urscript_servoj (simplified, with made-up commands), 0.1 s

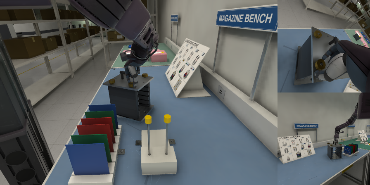R joints 27 58 -64 107 84 -47 -59, 332 -147 182, 0 0 -100, 0 100 0, 21, tips 13 16 104, 12 63 105, 5 36 62, -8 34 55, -18 32 50. Torso joints 928. Base. Camera 78 -677 415, 43 80 -43, 87 -49 -6
servoj([0.4768, 1.0052, -1.1199, 1.8705, 1.4687, -0.8258, -1.0261])
rq_move(190)
set_thumb([0.013, 0.016, 0.104])
set_index([0.012, 0.063, 0.105])
set_middle([0.005, 0.036, 0.062])
set_ring([-0.008, 0.034, 0.055])
set_little([-0.018, 0.032, 0.050])
set_torso([0.928])
set_base([0.000, 0.000, 0.0000])

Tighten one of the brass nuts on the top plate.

servoj([0.4771, 1.0048, -1.1206, 1.8762, 1.4608, -0.8258, -1.0170])
set_thumb([0.012, 0.016, 0.104])
set_index([0.012, 0.062, 0.105])
set_little([-0.018, 0.033, 0.050])
